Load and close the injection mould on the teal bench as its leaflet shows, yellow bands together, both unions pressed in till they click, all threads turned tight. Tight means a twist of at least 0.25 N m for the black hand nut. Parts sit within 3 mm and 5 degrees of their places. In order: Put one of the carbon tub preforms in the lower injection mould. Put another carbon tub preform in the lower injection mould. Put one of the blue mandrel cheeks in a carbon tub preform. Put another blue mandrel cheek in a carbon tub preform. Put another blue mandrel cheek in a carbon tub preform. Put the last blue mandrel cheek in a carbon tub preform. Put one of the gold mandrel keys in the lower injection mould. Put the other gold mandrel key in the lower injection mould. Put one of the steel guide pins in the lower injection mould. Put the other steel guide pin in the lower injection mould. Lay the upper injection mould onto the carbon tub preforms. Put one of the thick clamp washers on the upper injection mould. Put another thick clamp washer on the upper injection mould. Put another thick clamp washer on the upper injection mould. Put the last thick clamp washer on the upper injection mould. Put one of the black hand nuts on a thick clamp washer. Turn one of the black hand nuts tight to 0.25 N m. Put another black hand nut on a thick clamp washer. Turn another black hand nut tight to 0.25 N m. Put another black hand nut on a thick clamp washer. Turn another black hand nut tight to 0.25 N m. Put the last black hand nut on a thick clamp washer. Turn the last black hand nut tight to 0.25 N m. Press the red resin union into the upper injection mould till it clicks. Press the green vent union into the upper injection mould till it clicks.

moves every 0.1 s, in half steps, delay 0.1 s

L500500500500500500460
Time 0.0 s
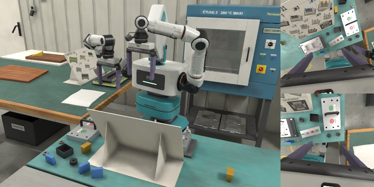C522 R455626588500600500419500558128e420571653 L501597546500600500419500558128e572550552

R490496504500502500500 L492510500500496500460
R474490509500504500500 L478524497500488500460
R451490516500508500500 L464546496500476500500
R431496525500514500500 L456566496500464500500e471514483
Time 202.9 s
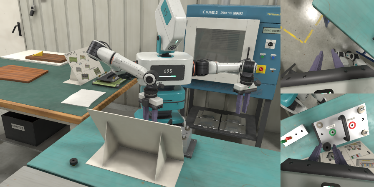C522 R513657523500600500572500431046e446565548 L645654563500600500409500459036e674604630

R500500500498386500500
R500502500498388500500
R498502500500388500500e492520492
R500500500500386500500
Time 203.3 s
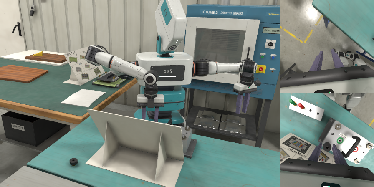C522 R513657523500600500600500510046e444570546 L645654563501600500409500459036e674604630

R500500500500386500500
R500500500500386500500e494520494
R500500498500388500500
R500500500500388500500
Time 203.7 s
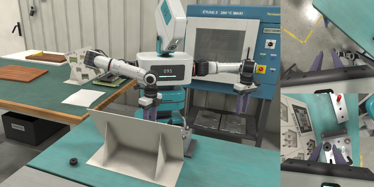C522 R513657523500600500558500582046e442575544 L645654563501600500409500459036e674604630

R500500500500386500500e494516496
R500500500500386500500
R500500502500386500500
R500500500500386500500e498514496
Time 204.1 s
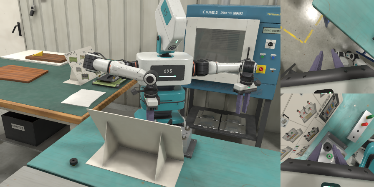C522 R513657523500600500476500597046e441579543 L645654563500600500409500459036e674604630

R500500500500388500500
R502500500500388500500
R500502500500386500500e498514496
R500500500500386500500
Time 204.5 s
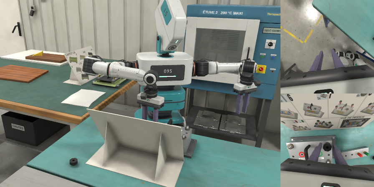C522 R513657523501600500411500546046e440582542 L645654563500600500409500459036e674604630

R500500500500412500500
R500500500500458500500
R500500500
hold
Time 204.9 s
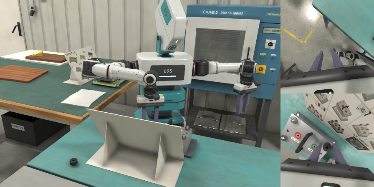C522 R513657523501600500401501486046e440585542 L645654563501600500409500459036e674604630

hold
R500500500500500500476
hold
hold
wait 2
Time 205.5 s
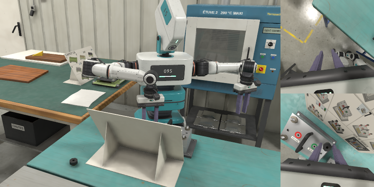C522 R513657523501600500401501486036e440585542 L645654563501600500409500459036e674604630

hold
R500500500500526500500
R500500500500572500500e502486504
R500500500500602500500
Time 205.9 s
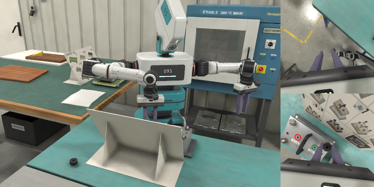C522 R513657523501600500400501501034e440585542 L645654563501600500409500459036e674604630

R500500500500612500500
R500500500500614500500e506484502
R500500500500614500500
R500500500502614500500
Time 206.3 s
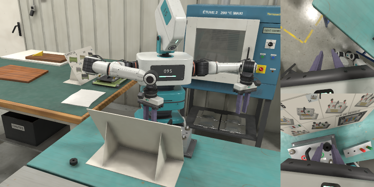C522 R513657523500600499434501575034e440581542 L645654563501600500409500459036e674604630

R500500500502614500500e506482504
R502500500500612500500
R502500500502612500500
R502500498502614498500e506480506
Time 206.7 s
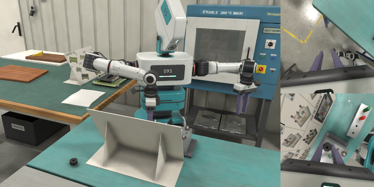C522 R513657523500600500513500599034e441577543 L645654563501600500409500459036e674604630

R502500498500614500500
R502500498500614498500
R502500498500614498500
R500500498500614498500e508478508
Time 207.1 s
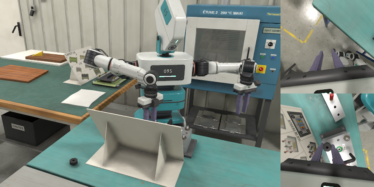C522 R513657523500600500584500555034e443573545 L645654563501600500409500459036e674604630

R500500498500614498500
R500500498500614498500
R500500498500614498500e509476510
R500500498500614498500
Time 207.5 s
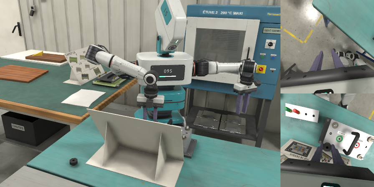C522 R513657523500600500596500472034e445569546 L645654563501600500409500459036e674604630

R500500498500612498500
R500500498500612498500
R500500498500614498500e517470515
R500500498500588500500
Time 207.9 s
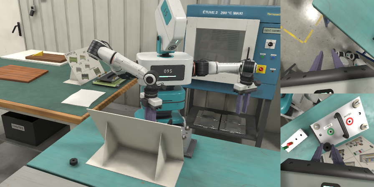C522 R513658523500600500543500410034e447563548 L645654563501600500409500459036e674604630

R500500498500542500500
hold
hold
R500500498500500500512
hold
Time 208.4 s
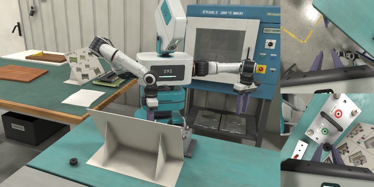C522 R513658523500600500514500401034e450560550 L645654563501600500409500459036e674604630

hold
hold
hold
hold
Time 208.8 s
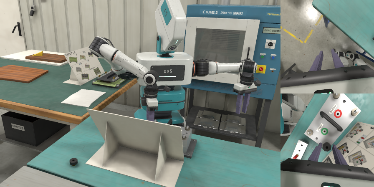C522 R513658523500600500514500401046e450560550 L645654563501600500409500459036e674604630

R498500502500492500500
R498500502500452500500
R500500500500408500500
R500502500500390500500
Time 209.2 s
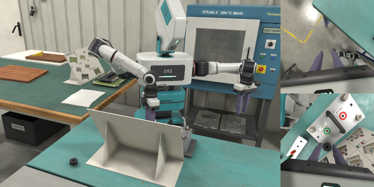C522 R513657523500600500538500407046e449561549 L645654563500600500409500459036e674604630

R500502500500388500500
R500500500498386500500e486522491
R500500500498386500500
R500500500500388500500
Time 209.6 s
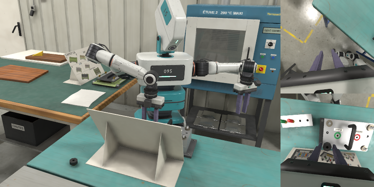C522 R513658523500600500595500468046e445567547 L645654563500600500409500459036e674604630

R500500500500388500500
R500500500500386500500e492518494
R500500502500386500500
R502500500500388500500
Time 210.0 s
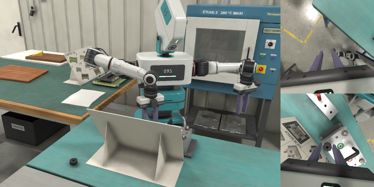C522 R513658523500600500586500551046e443572545 L645654563501600500409500459036e674604630

R500502500500388500500e496520494
R500500498500386500500
R500500500500386500500
R500500500500386500500e496514496
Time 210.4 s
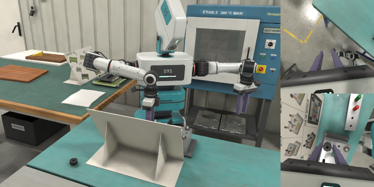C522 R513658523500600500518500598046e442577544 L645654563500600500409500459036e674604630

R500500500500386500500
R500500500500388500500
R498502500500388500500
R500500500500386500500e496512498
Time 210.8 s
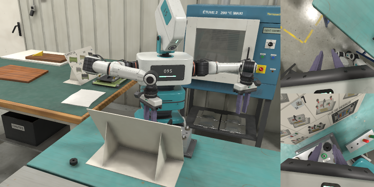C522 R513658523500600500438500578046e441581542 L645654563500600500409500459036e674604630

R500500500500386500500
R500500500500388502500
R500500500498396500500e502510496
R500500500500434500500
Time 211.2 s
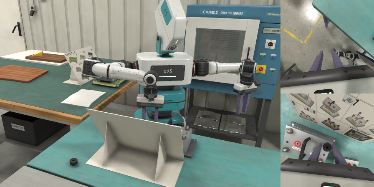C522 R513658523500600500400500506046e440584542 L645654563501600500409500459036e674604630

R500500502500476500500
hold
hold
R500500500500500500476
hold
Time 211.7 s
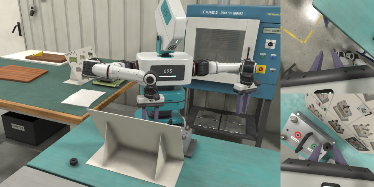C522 R513658523500600500401500486046e440585542 L645654563501600500409500459036e674604630

hold
hold
hold
hold
R500500500500508500500
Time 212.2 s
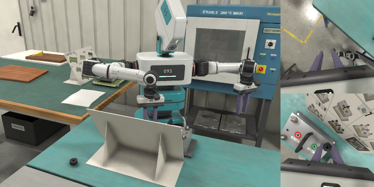C522 R513658523500600500401500485034e440585542 L645654563501600500409500459036e674604630

R500500500500548500500
R500500500500590500500
R500500500500610500500e504482504
R500500500500614500500
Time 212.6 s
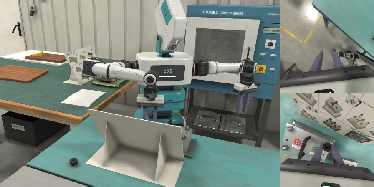C522 R513658523500600500402500520034e440584542 L645654563501600500409500459036e674604630

R500500500500614500500
R500500500500614500500e504484504
R500500500500612500500
R500500500500612498500
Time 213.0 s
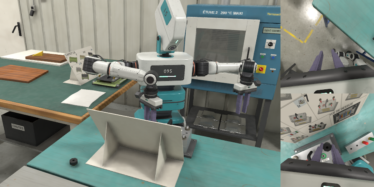C522 R513658523500600500451500587034e441580543 L645654563501600500409500459036e674604630

R500500500500614498500e504480506
R500500498500614500500
R500500498500614500500
R500500498500614498500e504482508
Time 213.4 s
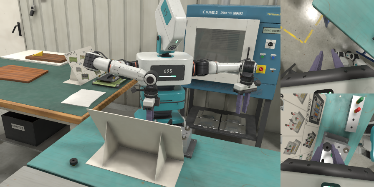C522 R513658523500600500534500594034e442576544 L645654563501600500409500459036e674604630

R500500498500614498500
R500500498500612498500
R500500498500612498500e508478508
R500500498500614498500
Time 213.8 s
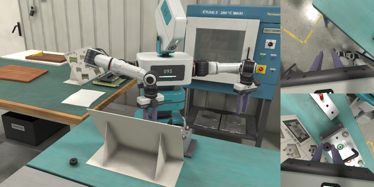C522 R513658523500600500593500536034e443572545 L645654564501600500409500459036e674604630

R500500498500614498500
R500500498500614498500
R500500498500614498500e511472511
R500500498500614500500
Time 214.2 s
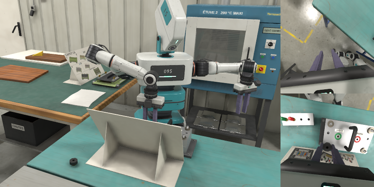C522 R513658523500600500588500453034e445568547 L645654563501600500409500459036e674604630

R500500498500612500500
R500500498500604500500
R500500498500566500500
R500500498500524500500
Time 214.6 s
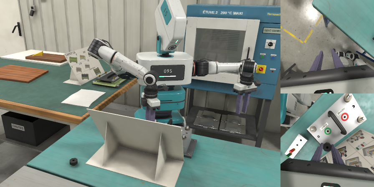C522 R513658523500600500525500403034e449562549 L645654563501600500409500459036e674604630

hold
hold
R500500498498500500512
hold
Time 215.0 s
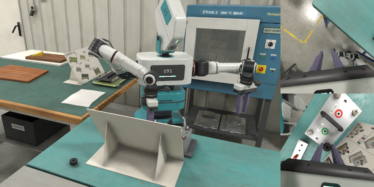C522 R513658523500600500515500401034e449561549 L645654563501600500409500459036e674604630

hold
hold
hold
hold
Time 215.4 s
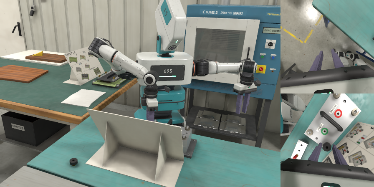C522 R513658523500600500514500401046e449561549 L645654563501600500409500459036e674604630

R500500502500474500500
R500500502500430500500
R500500500500398500500
R500500500500388500500e486524491
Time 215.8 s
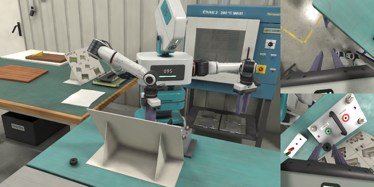C522 R513658523500600500547500412046e448563548 L645654563500600500409500459036e674604630

R500500500500388500500
R500500500500388500500
R500500500500388500500
R500502500500388500500e492520492
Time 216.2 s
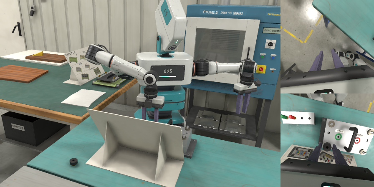C522 R513658523500600500597500477046e445569546 L645654563500600500409500459036e674604630

R500500500500390500500
R500500500500390500500
R500502500500388500500
R500500500498388500500e494516496
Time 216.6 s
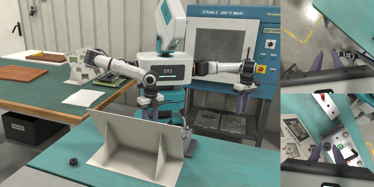C522 R513658523500600500582500557046e443573544 L645654563500600500409500459036e674604630

R500500500500388500500
R500500500500388500500
R500500498500388500500e496514496
R500500500500388500500
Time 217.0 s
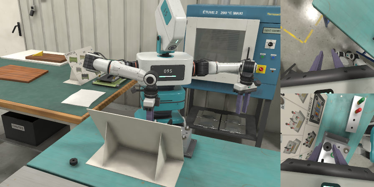C522 R513658523500600500511500599046e442578543 L645654563500600500409500459036e674604630

R500500500500388500500
R500500500500388500500e494514498
R500500500500388500500
R500500502500388500500
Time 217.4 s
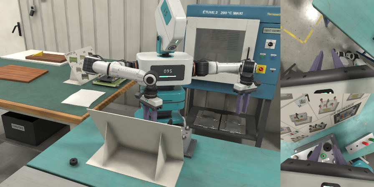C522 R513658523500600500433500574046e441581542 L645654563501600500409500459036e674604630

R500500500500390500500e500512496
R500500500500388500500
R500500500498388500500
R500502500498388500500e498512498
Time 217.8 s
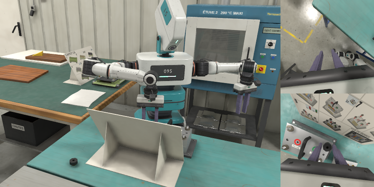C522 R513658523501600500400501499046e440584542 L645654563500600500409500459036e674604630

R500500500500388502500
R500500500500388502500
R500500500500414500500
R500500500500458500500
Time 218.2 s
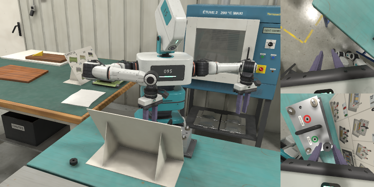C522 R513658523500600500433500426046e440587541 L645654563500600500409500459036e674604630

R500500500
hold
hold
R500500500500502500476
hold
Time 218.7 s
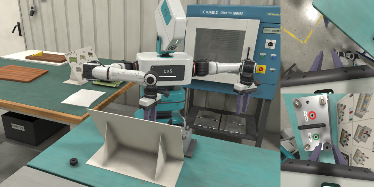C522 R513658523500600500441500419046e440588541 L645654563501600500409500459036e674604630

hold
hold
hold
hold
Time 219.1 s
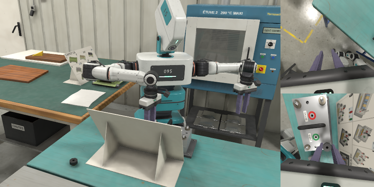C522 R513658523500600500440500420035e440588541 L645654563501600500409500459036e674604630

R500500500500524500500e500490502
R500500500500570500500
R500500500500602500500
R500500500500610500500e500486504
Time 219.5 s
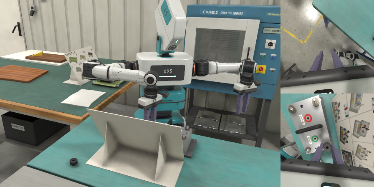C522 R513658523500600500423500437034e440587541 L645654563501600500409500459036e674604630

R500500500500610500500
R500500500500612500500
R500500500500612500500e502484504
R500500500500612500500
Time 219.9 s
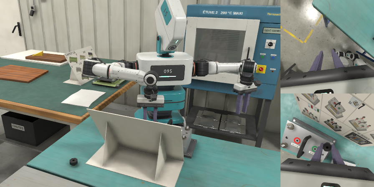C522 R513658523500600500401500515034e440584542 L645654563501600500409500459036e674604630

R500500500500612500500
R500500500500612500500e502484504
R500500500500612500500
R500500500500612498500
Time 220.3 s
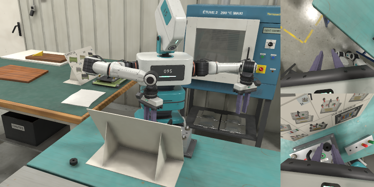C522 R513658523500600500445500584034e441581542 L645654563501600500409500459036e674604630

R502500500500612498500e504482506
R502500500500612500500
R502500498500612500500
R500500498500612498500e504482506
